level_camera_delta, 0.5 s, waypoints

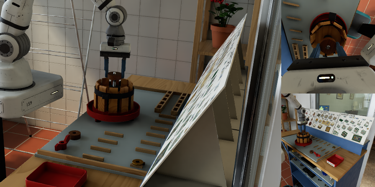R -76 416 1391, 1 100 0, -100 1 3, 51. Base. Camera 604, 2 33 94, 100 -6 0

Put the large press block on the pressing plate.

R500531500500500500490 B500500500
